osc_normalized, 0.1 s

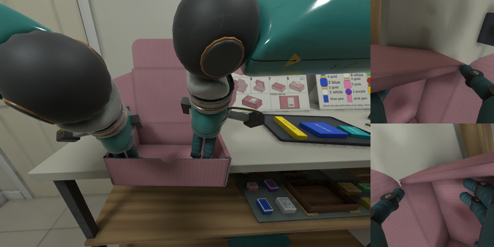R 478 -55 889, 60 -13 -79, -74 28 -61, 86, tips 0 -51 145, 12 53 147, -12 50 147. L 482 132 874, 70 12 -70, 67 22 71, 85, tips 0 51 146, 12 -51 147, -12 -50 147. Base. Head 0 25. Camera 199 0 1052, 91 0 -42, 0 -100 0

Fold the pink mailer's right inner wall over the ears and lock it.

[-0.006, -0.011, -0.007, -0.028, -0.023, 0.027, -0.35, 0.000, 0.000, 0.000, 0.000, 0.000, 0.000, 0.000, 0.000, 0.000, 0.000, 0.000, 0.000, 0.000, 0.000, 0.000, -0.58, 0.000, 0.000, 0.000, 0.000, 0.000, 0.000, 0.000, 0.000, 0.000, 0.000, 0.000, 0.000, 0.000, 0.000]
